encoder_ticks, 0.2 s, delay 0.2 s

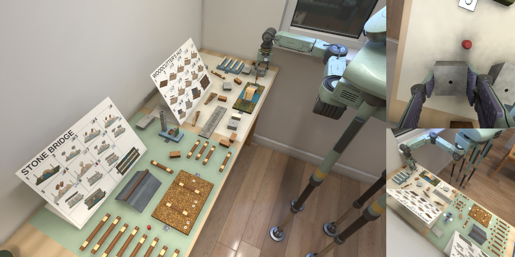R joints 74 97 -89 88 -82 91 -111, 714 -281 21, 0 0 -100, 82 57 0, 47. Torso joints 592. Base. Camera 102 983 887, 48 -50 -72, -72 -69 0
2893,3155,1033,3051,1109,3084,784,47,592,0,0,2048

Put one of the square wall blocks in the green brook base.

2901,3222,1093,3101,1176,3133,901,38,592,0,0,2048
